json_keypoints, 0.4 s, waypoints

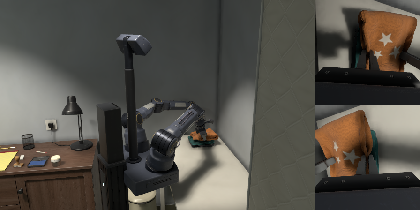R 641 194 830, 40 15 -90, -37 -87 -31, 7. L 690 312 831, 17 -39 -90, -37 -88 31, 7. Base. Camera -636 -1397 1702, 46 84 -29, 87 -49 -3
{"right": {"points": [592.6, 176.7, 938.6, 645.7, 206.0, 834.2, 635.7, 182.7, 826.0]}, "left": {"points": [669.2, 358.8, 939.0, 685.1, 299.8, 834.8, 695.3, 323.8, 826.3]}, "base": [0.0, 0.0, 0.000]}

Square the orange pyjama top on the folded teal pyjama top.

{"right": {"points": [592.7, 176.8, 948.9, 645.0, 205.0, 844.0, 635.8, 183.5, 836.5]}, "left": {"points": [669.1, 357.7, 948.9, 684.6, 298.4, 844.8, 695.0, 322.9, 836.2]}, "base": [0.2, -0.2, 0.000]}
